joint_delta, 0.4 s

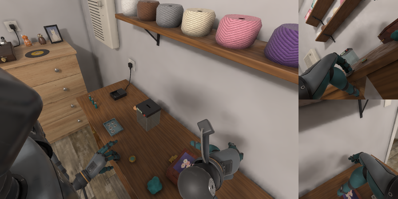R joints 43 32 -34 133 18 -98 110, 490 -91 295, 53 58 -63, 73 -68 -1, 96, tips 15 -12 123, 21 106 124, 4 106 125, -13 107 122, -28 104 102. L joints -10 49 -78 101 89 93 -51, 276 213 8, 81 14 -57, -56 -9 -82, 53, tips 15 12 123, 21 -55 125, 4 -57 126, -15 -128 112, -33 -114 96. Torso joints 707. Camera 175 -159 687, 49 59 -64, 78 -62 2

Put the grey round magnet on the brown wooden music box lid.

R500500500499500500500500 L494497498496497504501497t501501500i501503500m499503499r500500500l499498498
